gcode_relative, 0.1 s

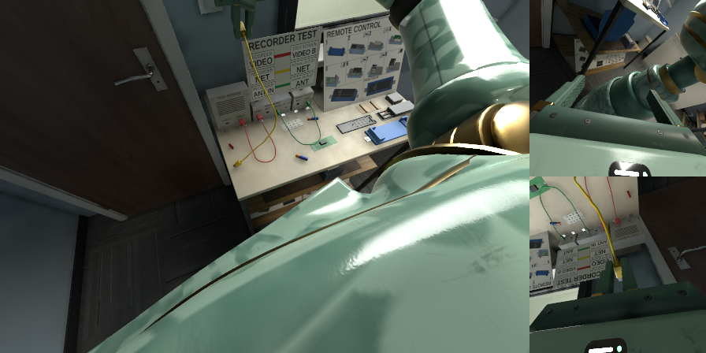R 515 -259 1201, 39 -10 -92, 26 96 1, 14. L 136 265 772, 26 -88 -40, -81 -42 41, 110. Base. Camera 108 -37 1387, 39 -27 -88, -57 -82 0

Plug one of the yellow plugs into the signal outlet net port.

T1 G91 G1 X0.5 Y-18.9 Z-11.7 A0.3 B1.7 C-1.4 S0.4
